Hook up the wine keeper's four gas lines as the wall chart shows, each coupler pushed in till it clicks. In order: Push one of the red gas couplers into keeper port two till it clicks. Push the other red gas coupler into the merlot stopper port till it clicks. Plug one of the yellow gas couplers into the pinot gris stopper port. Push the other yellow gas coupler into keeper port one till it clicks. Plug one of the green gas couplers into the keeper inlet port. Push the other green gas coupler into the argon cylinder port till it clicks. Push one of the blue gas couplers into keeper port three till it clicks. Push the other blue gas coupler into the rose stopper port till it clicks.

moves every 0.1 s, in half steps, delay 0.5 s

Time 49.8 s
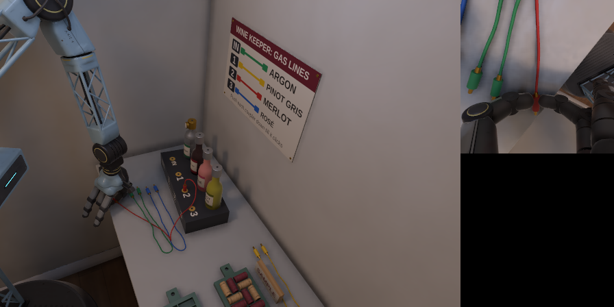C540 R409734440491600502445496417006t500483657i530606671m500512659r470603672e385553445

R565404546508458471500i500495502
R558422538508466475500i500494503
R547440528507474481500
R540452524506480484500
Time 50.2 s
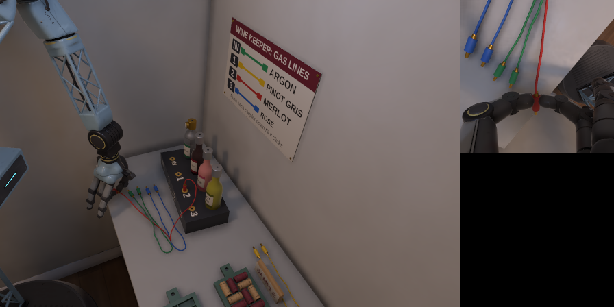C540 R414720445504600501456503410006t500483657i530602673m500512659r470597675e370540440

R542452524507480481500
R547446526507482479500
R558436530508482477500
R568426535508482471500
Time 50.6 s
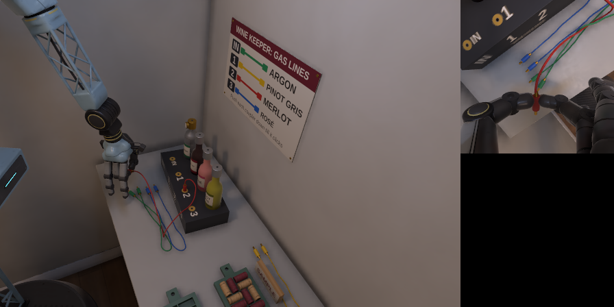C540 R427703453521597510482513402006t500483657i530597675m500512659r470595676e370528428

R577420539509486464500
R586416540507494457500e498486478
R588418540505502451500
R587424538501512444500
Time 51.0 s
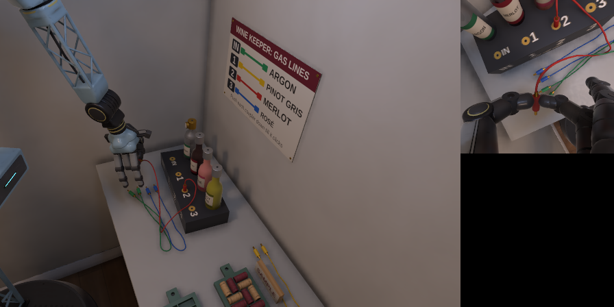C540 R436692459532593517498519402006t500483657i530595676m500512659r470595676e377521415

R590432533496520441500
R587440528491528438500
R582448525488532435500
R572460519485534438500
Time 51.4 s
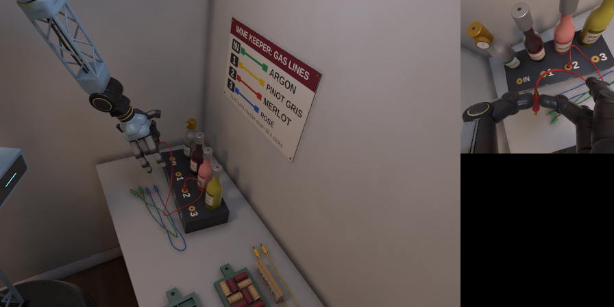C540 R455674468556579525512522403006t500483657i530595676m500512659r470595676e378517409

R564472515483532440500
R553486510483528447500
R543500505485524454500
R530514502491516467500
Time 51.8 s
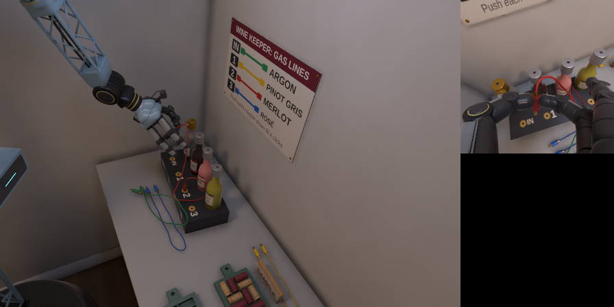C540 R474660473586550509503513401006t500483657i530595676m500512659r470595676e374525424

R518526499495508481500
R510524497
hold
hold
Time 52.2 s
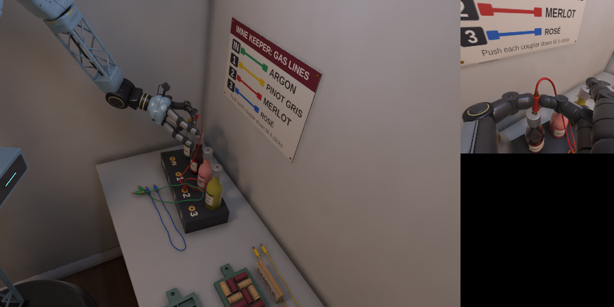C540 R485656475597520489488504401006t500482657i530595676m500512659r470595676e374544444

hold
R498502501
R497508503499500498500
R493514506
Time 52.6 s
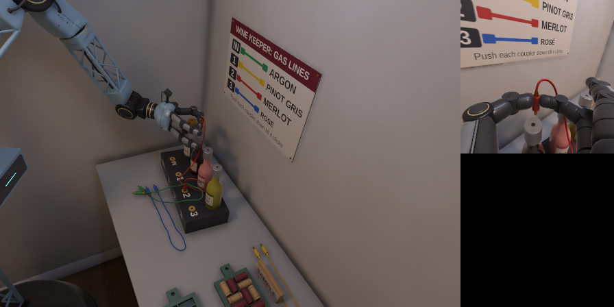C540 R489660475598508483483502401006t500482657i530595676m500512659r470595676e375553450

R493518506
R497518505
R500514500
R500510500
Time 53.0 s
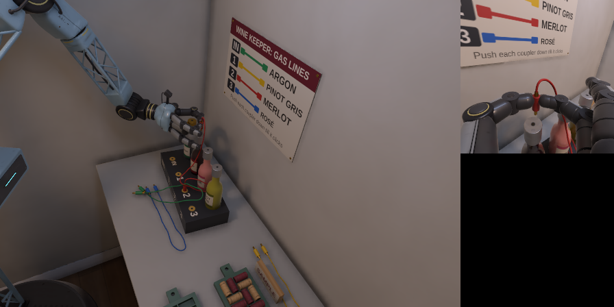C540 R489660475598508483483502401006t500482657i530595676m500512659r470595676e375554450

R500506500
R500506500
R499508498
R499508498
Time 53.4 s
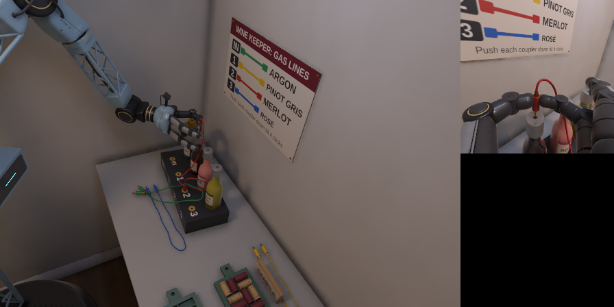C540 R488664476598507483483502401006t500482657i530595676m500512659r470595676e375557452

hold
hold
hold
R500508500
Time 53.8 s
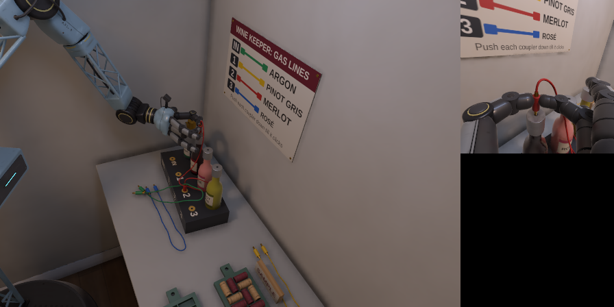C540 R488665476598507483483502401006t500482657i530595676m500512659r470595676e375558453

R500514500
R500518500
R500516500
R499518498
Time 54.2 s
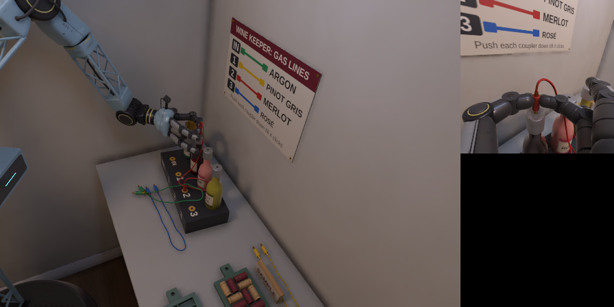C540 R488666476598507483483502401006t500482657i530595676m500512659r470595676e375559453

R500520500
Rt500513493i500499500m500480489
R500510500
hold
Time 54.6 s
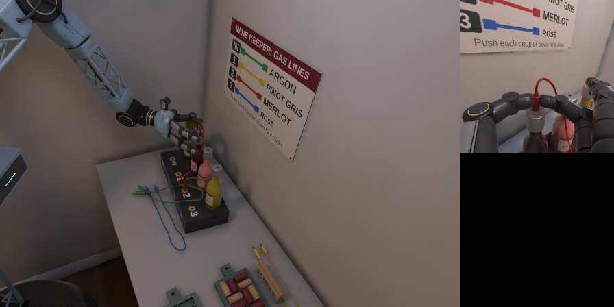C540 R488667476598507483483502401006t500483657i530595676m500512659r470595676e375560454

hold
R500504500t500510494m500485492
R499502498t500503498m500494497
Rt500499500m500499500
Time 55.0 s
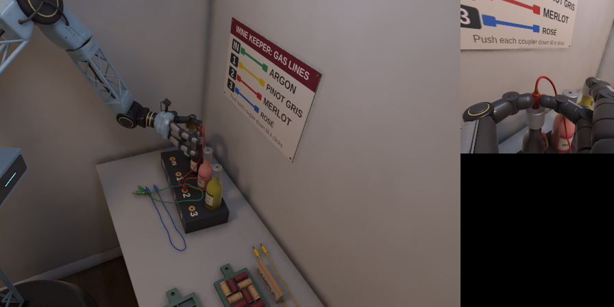C540 R488669476598507483483502401005t500483657i530594676m500512659r470595676e376561455

Rm500501500
Rt500499500
Rt500499500m500502500
Rt500496500m500503500
Rt500492501i500510495m500509500r500510495
R502498499t500489501i500517491m500510500r500517491
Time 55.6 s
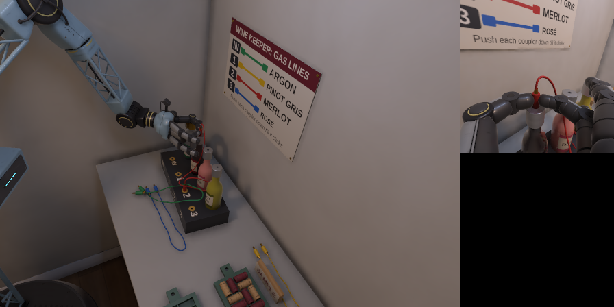C540 R488669476598507483483502401007t500482657i530594676m500512660r470595676e375561455

Rt500494500i500517491r500517490
Rt500499500i500516490m500504500r500516489
Ri500514490m500501500r500512491
Ri500512491r500511491
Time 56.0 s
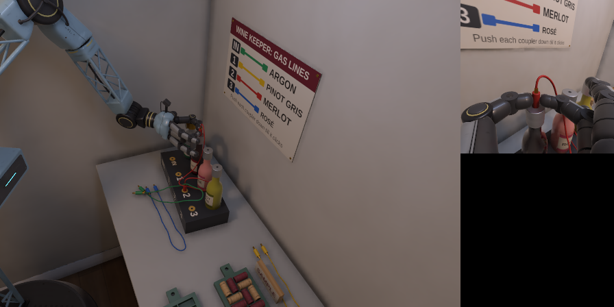C540 R488669476598507483483502401013t500479658i530595676m500516660r470596676e375561455

Rr500508494
R492496500t500497500i500504496m500503500
R478490502t500494500m500507500
R459480501502502501500t500490501i500501499m500510500
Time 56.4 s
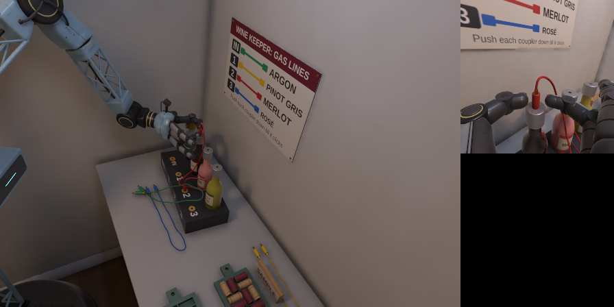C540 R488669476598507483483502401026t500474658i530616664m500523660r470617663e376561455

R446470494505508509500
R450466477508514521500m500505500e476428459
R464468452514518534500t500497500e491408436
R477472432518522541500
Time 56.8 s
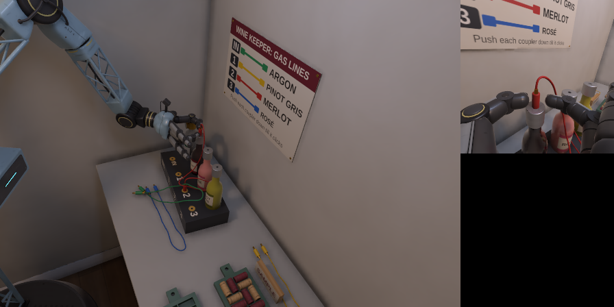C540 R486668476598507483483502401030t500473658i530623658m500525660r470624657e374560454

R487476416523524545500
R493480408527524546500
R505484399531526545500
R514490394533530543500
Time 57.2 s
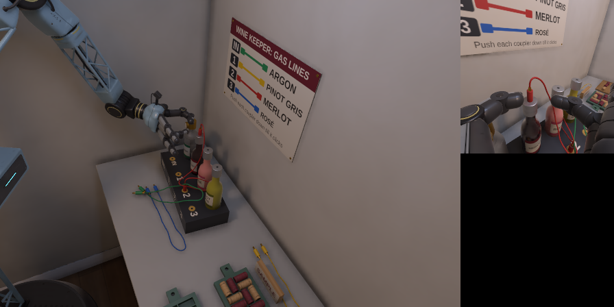C540 R476663472595521477475505403045t500465658i530625657m500533660r470625657e370547447

R524500394532532539500
R534506397531536535500
R543514401529540531500
R552522404526542526500
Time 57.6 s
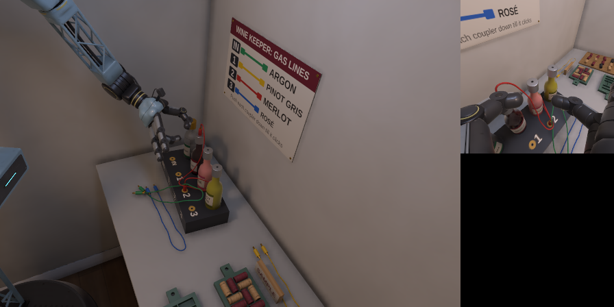C540 R474659454580552469457512410046t500464658i530625657m500534660r470624657e375527425

R563530406523546523500
R571536414522550521500
R579544418522552519500
R585552426521550517500
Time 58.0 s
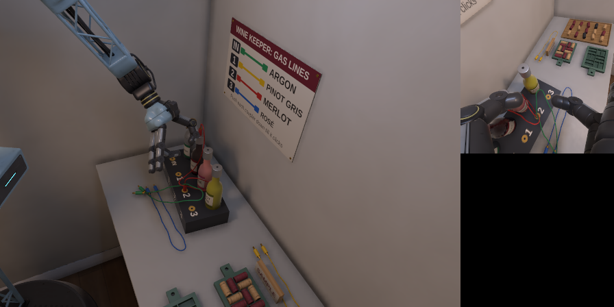C540 R480660433556575466434517427046t500464658i530625657m500534660r470624657e385519407

R589556432521548517500
R594560441523546516500
R598564448525546516500
R600570456527544513500
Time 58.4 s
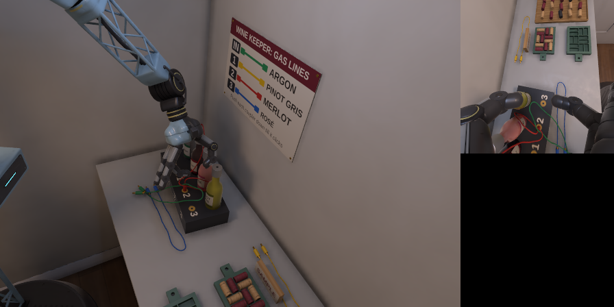C540 R494668416532587464411515457046t500464658i530625657m500534660r470624657e402524398

R599574462530540510500
R601578468533536507500
R601580474535534505500e585604431
R599584483532530502500e574610438
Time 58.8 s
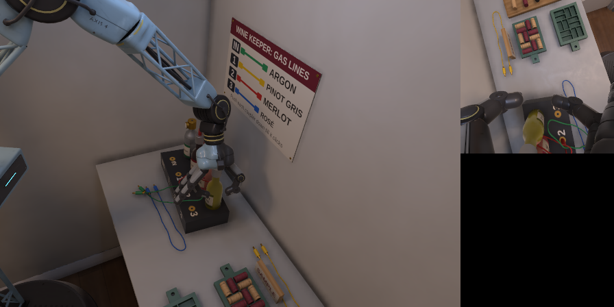C540 R512680403509595471401507492046t500464658i530625657m500534660r470624657e425538388

R593582493527526501500e564614445
R584580497522522498500e558616461
R575576502516518498500
R560570508512510497500
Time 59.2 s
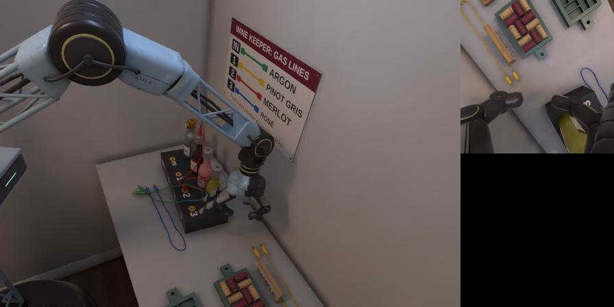C540 R533696397496600491402498521046t500464658i530625657m500534660r470624657e445559374

R544558510508504498500
R527546507
R514534506501500498500
hold
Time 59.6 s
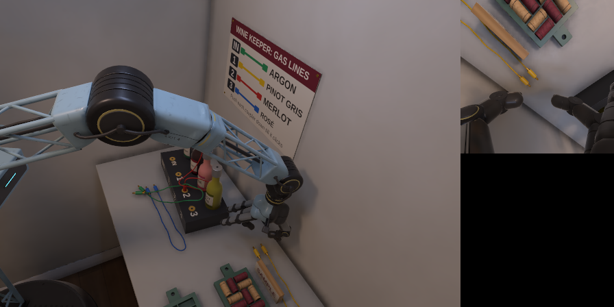C540 R550712396495600507407492537046t500464658i530625657m500534660r470624657e457584366

R501506502
hold
hold
hold
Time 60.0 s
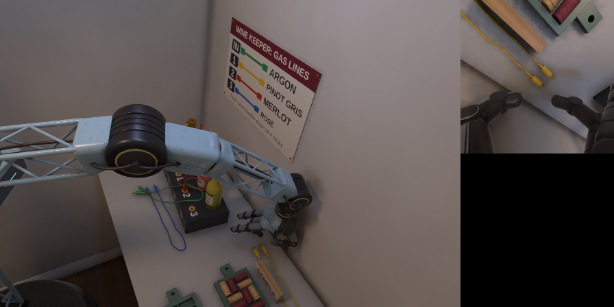C540 R557722398495599511408491538046t500464658i530625657m500534660r470624657e461599366

hold
R498498501
hold
hold
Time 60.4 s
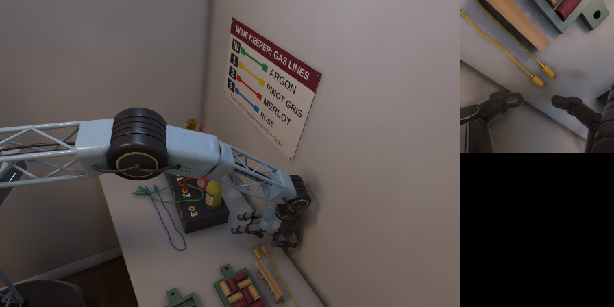C540 R557723398496599511408492538046t500464658i530625657m500534660r470624657e461599366

R500500500
hold
Rt500499500m500499500
R499510498500494500500t500503500m500497500
R498522494500486500500t500501500i500499501m500497499
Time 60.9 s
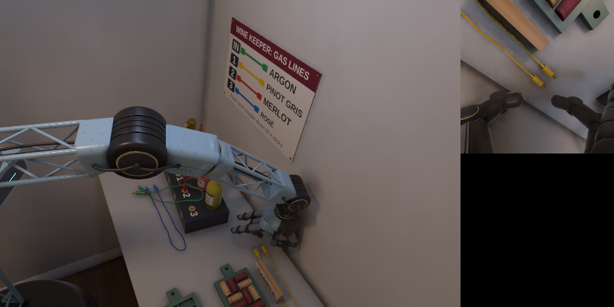C540 R557723398496599511408492538046t500464658i530625657m500534660r470624657e461598366

R497534490500482500500t500499500i500500499m500499500
R499536490502480499500t500501500i500500499m500499500
R498536492502482499500t500502500i500501499
R498534494
R499528498500496500500
R500524500
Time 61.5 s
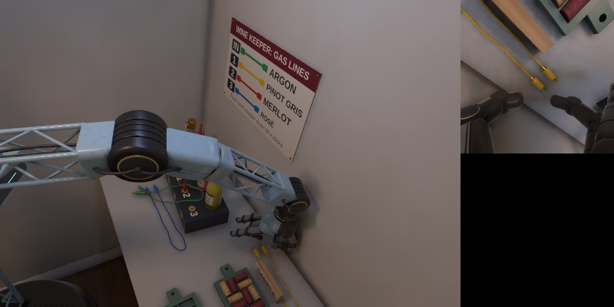C540 R557727397495599510405492531042t500465658i530624658m500531660r470624657e462602365

R501518502
R500514500
R500510500
hold
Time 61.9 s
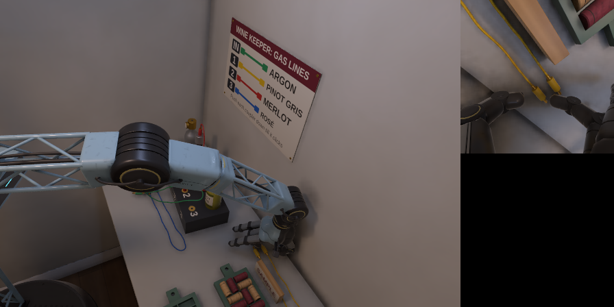C540 R556733396494599510403492523041t500467658i530625656m500531660r470624657e462608364

hold
hold
Rt500503500m500496500
Rt500504500m500495500
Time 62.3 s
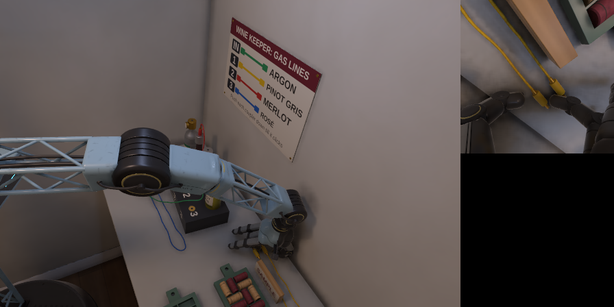C540 R557736396494599510403492522040t500468658i530625656m500531660r470624657e463610365

hold
R496504499t500503501m500495501
Rt500503501m500495500
Rm500495500
Rt500503501m500495500
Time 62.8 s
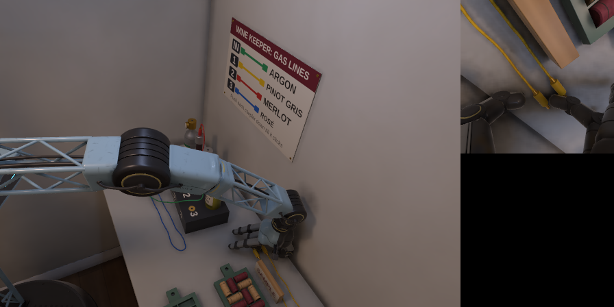C540 R557736396495599510403492522035t500470657i530625656m500528660r470624657e463610364

Rt500503500m500495500
Rt500504500m500495500
Rt500504500m500495500
Rt500504500m500495500
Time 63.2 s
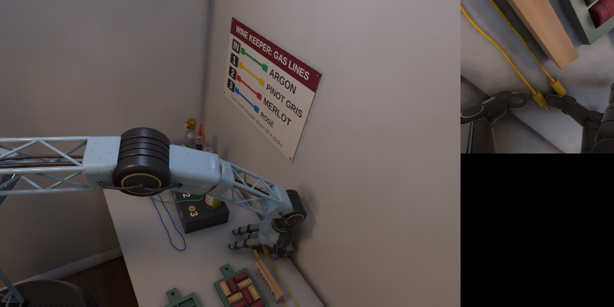C540 R557736396495599510403492522026t500473658i530625656m500522660r470624657e463610364

Rt500504501m500495500
Rt500502499i500498501m500495497r500499501
Rt500506497i500493506m500488493r500495504
Rt500508495i500493506m500486491r500493506
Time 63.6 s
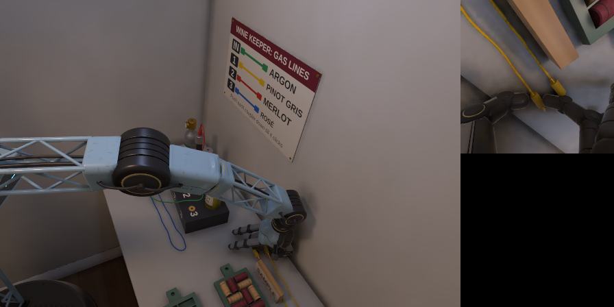C540 R557736396494599510403492522017t500476657i530625656m500517660r470624657e463610364

Rt500506497i500492506m500491495r500493506
Rt500508497i500492506m500490496r500492506
Ri500492506m500489495r500492506
Rt500509497i500492505m500488494
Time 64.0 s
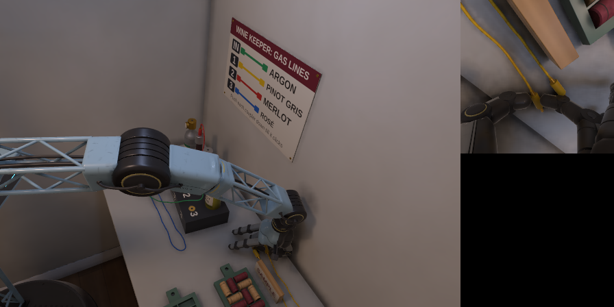C540 R557736396494599510403492522010t500479657i530623658m500512658r470623658e463610364

Rt500509497i500492505m500486493r500493504
Rt500510496i500492505m500485492r500495503
Rt500510496i500493504m500483491r500495503
Ri500492504m500483490r500493504
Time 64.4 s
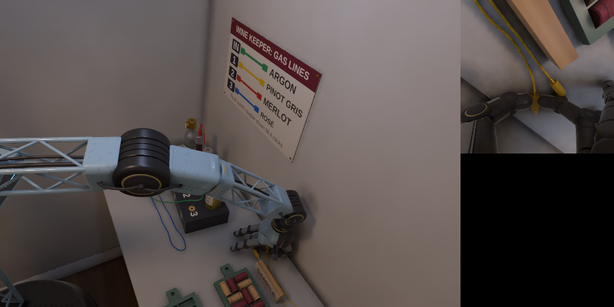C540 R557737396494599510403492522006t500481656i530613666m500510658r470614666e463610364

R500492500t500511495i500492505m500482489
R500476500
R502450499t500512494i500493504m500481488r500495502
R499426498i500495503m500480487r500495502
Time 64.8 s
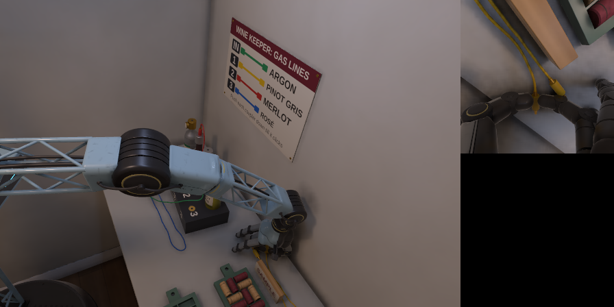C540 R556736396494599510403491522005t500482656i530608669m500511659r470607670e463611364

R486410496498500499500
R464408491496500499500i500496501r500497502e480392481
R440410492487494499500e471380477
R421416493477486498500e464380481
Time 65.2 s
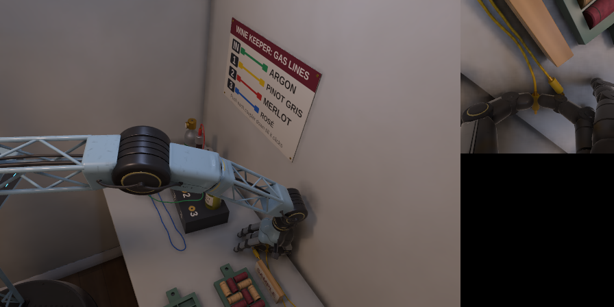C540 R557730396494599510403492523005t500482657i530599674m500511660r470599674e462606364

R411420502468478496500e456382506
R408424507463472496500e449388539
R410424513461470494500
R409424517460466492500
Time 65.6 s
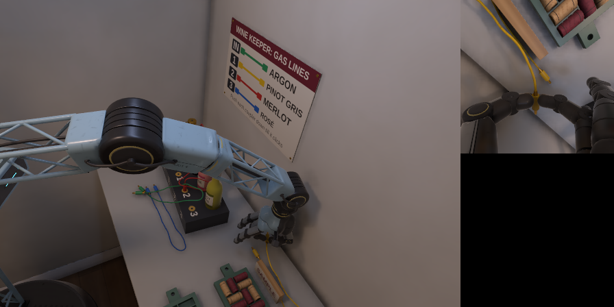C540 R550714394495600506403494522005t500482657i530595676m500510660r470596676e458585360

R411422523460462490500
R416422525458460491500
R422424534457456489500
R430426540459454487500
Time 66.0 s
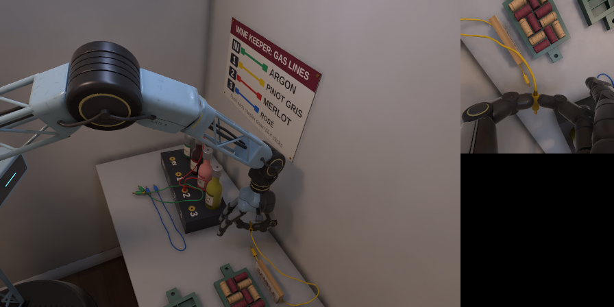C540 R532698395501599483400502504005t500482657i530595676m500510660r470595676e447560366

R440428546460450484500
R449434549462448484500
R461440552461446480500
R472444556462446475500
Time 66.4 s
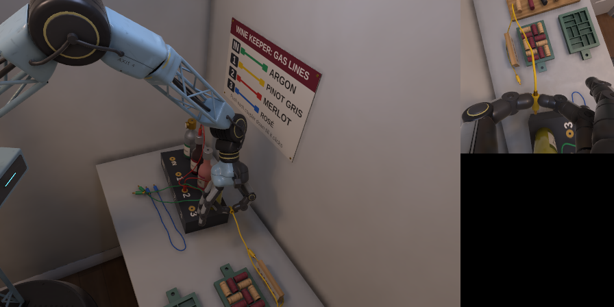C540 R515682399518590460404507474005t500482657i530595676m500511660r470595676e430541382

R483450557465446470500
R493458556470448467500
R499466554473452464500
R506474552479454460500
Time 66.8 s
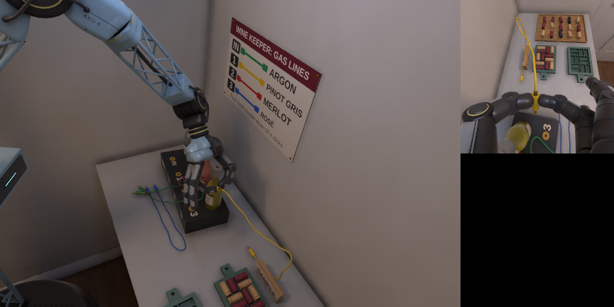C540 R505668408545574450421507439005t500482657i530595676m500511660r470595676e412530395

R510480549482456459500
R512488544486458458500
R514494542490460457500
R509504533493464460500
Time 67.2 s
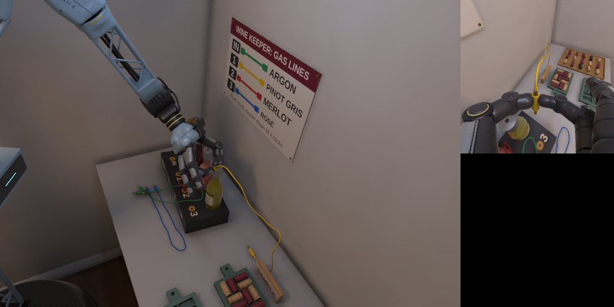C540 R503659419576551459450505414005t500482657i530595676m500511660r470595676e401527406

R504514522497470468500
R505522511500480479500
R507526504
R506518500
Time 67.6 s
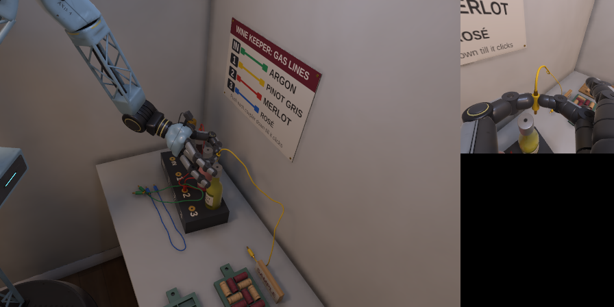C540 R506655430597520483482506402005t500482657i530595676m500511660r470595676e400533415

R502506499499498498500
hold
R500500500
hold
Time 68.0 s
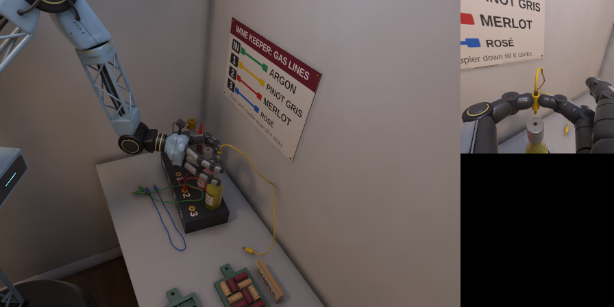C540 R507659432599509494494507400005t500482657i530595676m500511660r470595676e405542421

hold
hold
hold
hold
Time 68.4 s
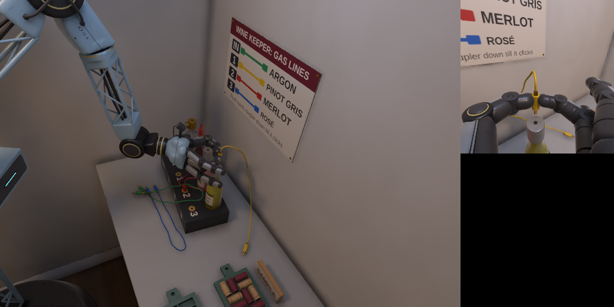C540 R507660432600508495495507400005t500482657i530595676m500511660r470595676e406543422

hold
hold
hold
hold
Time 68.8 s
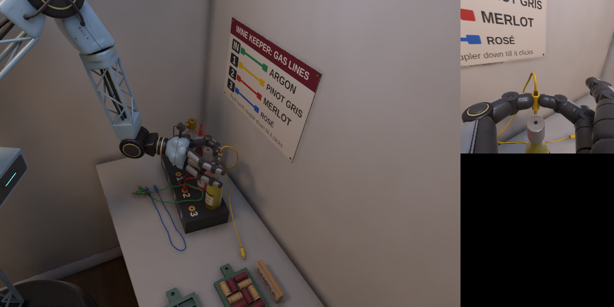C540 R507660432600508495495507400005t500482657i530595676m500511660r470595676e406543422

hold
hold
hold
hold
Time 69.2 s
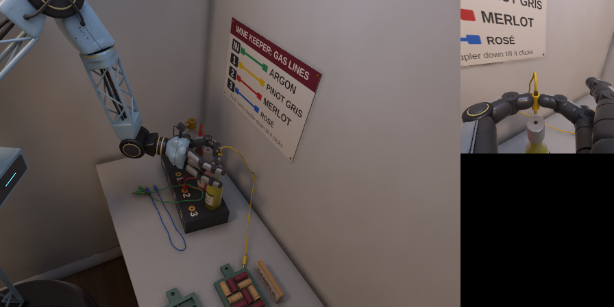C540 R507660432600508495495507400005t500482657i530595676m500511660r470595676e406543422

hold
hold
hold
hold
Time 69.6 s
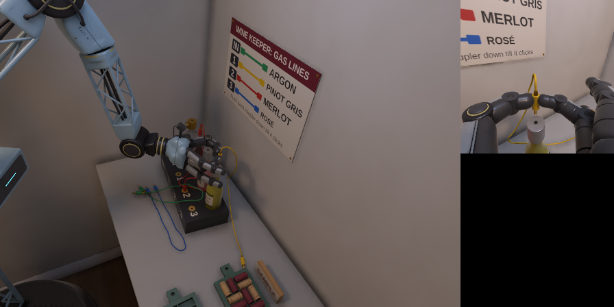C540 R507660432600508495495507400005t500482657i530595676m500511660r470595676e406543422

hold
hold
hold
R496506499499500496500e507510504
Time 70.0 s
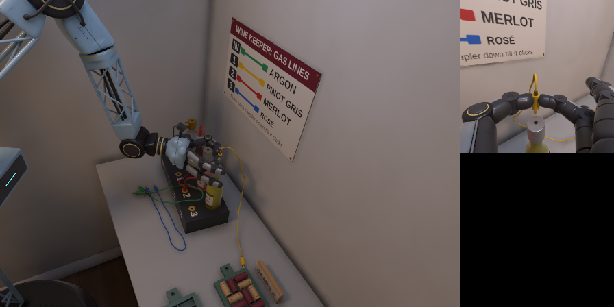C540 R507660432600508495495507400005t500482657i530595676m500511660r470595676e406543422

R492512500496500495500
R494518502496500495500
R496516501497500497500
R498514501
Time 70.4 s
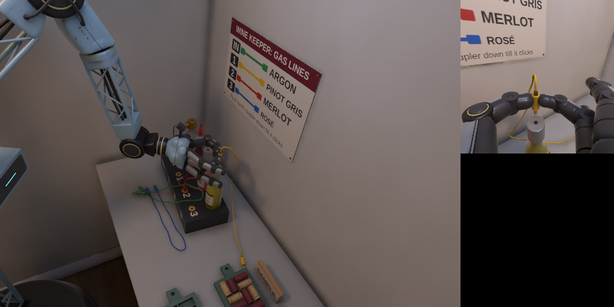C540 R507660432600508495495507400005t500482657i530595676m500511660r470595676e406543422

R500508500
R500506500
R500508500
R500508500
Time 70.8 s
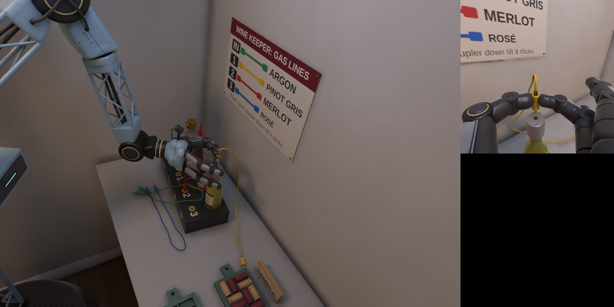C540 R506663432600505495495505400005t500482657i530595676m500511660r470595676e408547424

R500508500
Ri500500501m500479486
hold
hold
